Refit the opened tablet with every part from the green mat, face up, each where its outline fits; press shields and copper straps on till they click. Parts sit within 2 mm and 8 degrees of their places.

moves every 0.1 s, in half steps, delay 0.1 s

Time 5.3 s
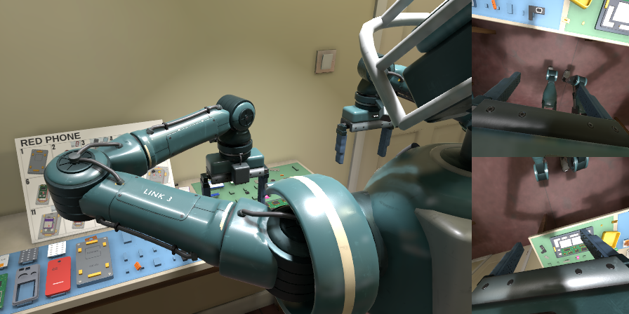C526 R581598447501600500405501468110e649572448 L505611414500600500595500531110e450565362

hold
R500494500 L500494500
R500482500e500482500 L500482500e500482500
R500466500e500466500 L500466500e500466500
R500452500e500454500 L500452500e500454500
R500446500e498452499 L500446500e500454500
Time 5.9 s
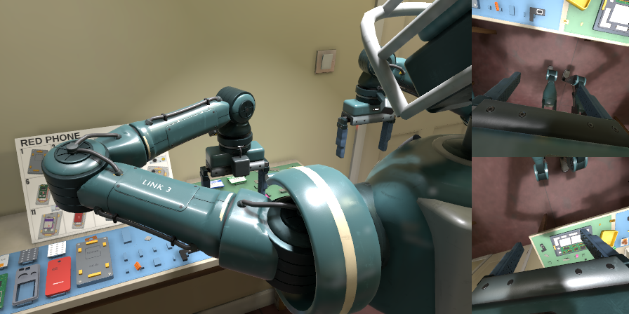C526 R581592447501600500405501468110e649566449 L505605414499600500595501531110e450559362

R500454500e498458499 L500454500e500458500
R500462500e500462500 L500462500e500462500
R500464500e500462500 L500464500e500462500
R500462500e500462500 L500462500e500462500
R500466500e500464500 L500464500e500464500
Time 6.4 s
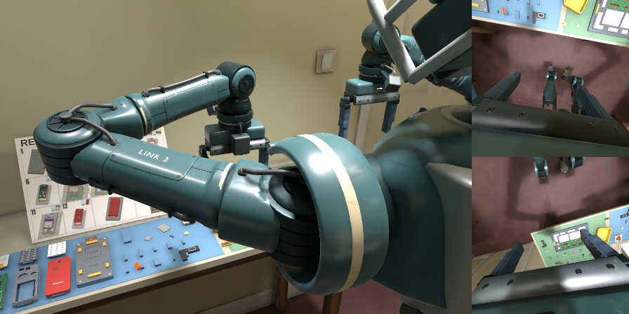C526 R581580447501600500405501468110e649555449 L505594414499600500595501531110e450549362

R500476500e502470499 L500476500e500468500
Re504484499 Le498482499
hold
hold
hold
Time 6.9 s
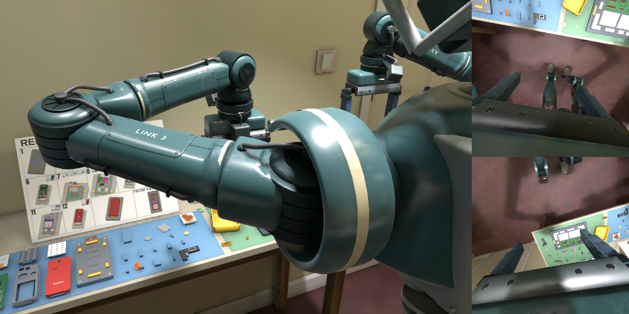C526 R581577447501600500405501468110e649551449 L505591414500600500595500531110e450545362

hold
B502500500
B511499501
B526497503
B541496505
B552495507
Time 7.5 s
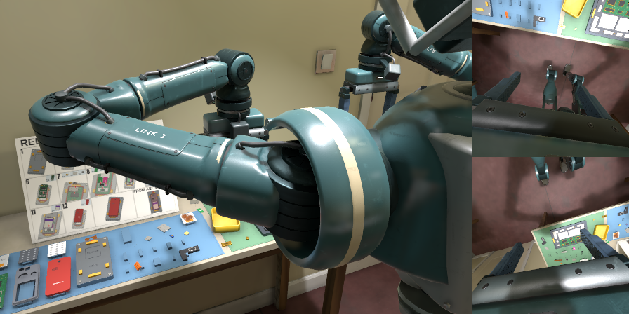C526 R579577453501600500405501468110e646551458 L503590419499600500595500532110e447545370

B558494507
B561493507
B558494507
B551495506
B540496505
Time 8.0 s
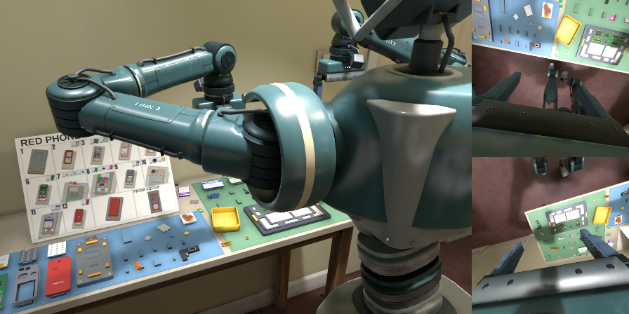C526 R569577483501600499406500465110e637551489 L494591448499600500594501534110e440545396

B526497503
B511499502
hold
B499500500
B502499500
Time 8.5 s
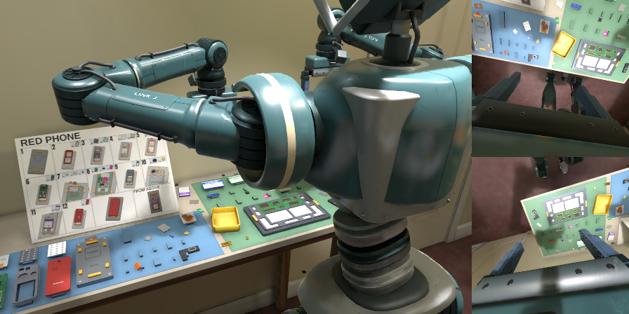C526 R566577492501600500406501465110e634551496 L491591456500600500594500535110e438545401

B504499500
B505500501
B506500501
B507499501
B507499500
